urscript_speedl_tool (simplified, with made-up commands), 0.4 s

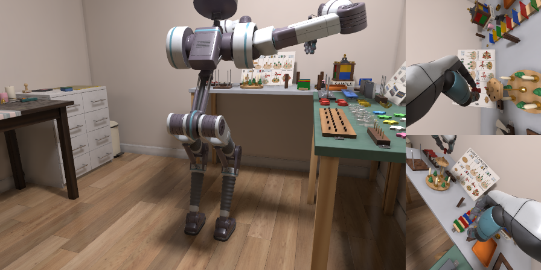R 696 -27 1922, 0 100 0, -10 0 99, 24, tips 21 36 153, 34 80 154, 9 80 154. L 372 -31 2211, -16 78 61, -95 5 -31, 6, tips 23 -39 153, 24 -74 155, 9 -56 79. Base. Camera 1032, -1 26 97, 100 2 0

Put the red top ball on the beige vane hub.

right: speedl(in_tool([0.000, 0.000, 0.000, 0.00, 0.00, 0.00]), a=5)
right: rq_move(202)
right: set_thumb([0.000, 0.000, 0.000])
right: set_index([0.000, 0.000, 0.000])
right: set_middle([0.000, 0.000, 0.000])
left: speedl(in_tool([0.023, -0.002, 0.008, 0.00, -0.05, 0.02]), a=5)
left: rq_move(255)
left: set_thumb([-0.002, 0.014, 0.005])
left: set_index([-0.003, -0.013, 0.005])
left: set_middle([0.000, 0.003, 0.004])
set_base([0.000, 0.000, 0.000])
